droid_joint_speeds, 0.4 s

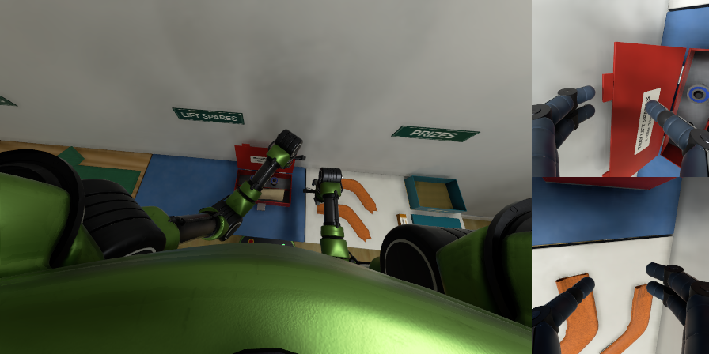R joints 0 -11 102 -3 -110 -3, 403 -225 133, 36 0 -93, 93 7 36, 58, tips 0 -38 145, 12 37 147, -12 37 146. L joints -36 11 99 -1 -110 34, 532 -40 276, 64 -1 -77, -77 3 -64, 56, tips 0 37 145, 12 -36 147, -12 -36 146. Torso joints 833. Base. Camera 91 4 1014, 39 4 -92, 10 -100 0

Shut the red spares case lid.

[0.00, 0.00, 0.00, 0.00, 0.00, 0.00, 0.54, 0.000, 0.000, 0.000, 0.000, 0.000, 0.000, 0.000, 0.000, 0.000, 0.00, 0.01, 0.00, 0.00, 0.00, 0.00, 0.55, 0.000, 0.000, 0.000, 0.000, 0.000, 0.000, 0.000, 0.000, 0.000, 0.000, 0.000, 0.000, 0.000]
